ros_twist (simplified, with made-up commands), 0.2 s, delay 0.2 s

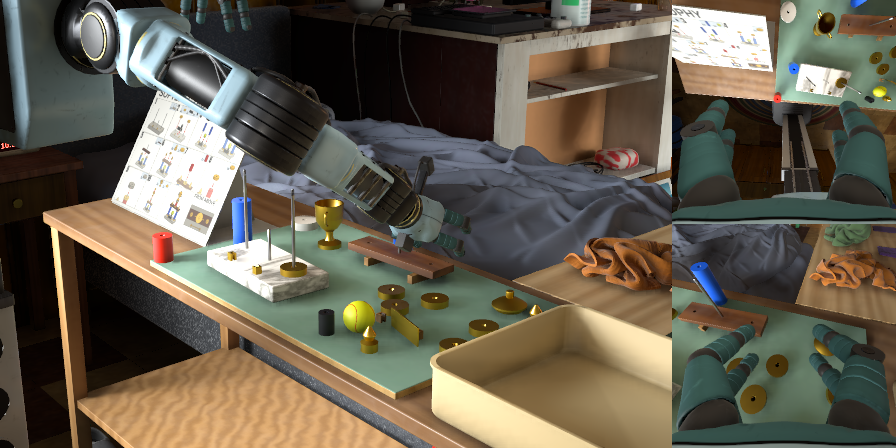R 532 -382 139, 83 18 -53, 21 -98 0, 59, tips 19 -38 131, 19 38 131, -19 38 131, -19 -38 132. L 468 97 442, 0 0 -100, 0 -100 0, 112, tips 19 66 131, 19 -66 131, -19 -66 131, -19 66 131. Base. Camera -628 -1339 654, 66 68 -31, 72 -70 0

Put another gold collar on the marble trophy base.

right_twist: {linear: {x: -0.015, y: -0.144, z: -0.070}, angular: {x: 0.03, y: -0.06, z: 0.04}}
right_gripper: {position: 0.059}
right_thumb: {thumb_x: 0.000, thumb_y: 0.000, thumb_z: 0.000}
right_index: {index_x: 0.000, index_y: 0.000, index_z: 0.000}
right_middle: {middle_x: 0.000, middle_y: 0.000, middle_z: 0.000}
right_ring: {ring_x: 0.000, ring_y: 0.000, ring_z: 0.000}
left_twist: {linear: {x: 0.000, y: 0.000, z: 0.000}, angular: {x: 0.00, y: 0.00, z: 0.00}}
left_gripper: {position: 0.112}
left_thumb: {thumb_x: 0.000, thumb_y: 0.000, thumb_z: 0.000}
left_index: {index_x: 0.000, index_y: 0.000, index_z: 0.000}
left_middle: {middle_x: 0.000, middle_y: 0.000, middle_z: 0.000}
left_ring: {ring_x: 0.000, ring_y: 0.000, ring_z: 0.000}
cmd_vel: {linear: {x: 0.000, y: 0.000}, angular: {z: 0.00}}
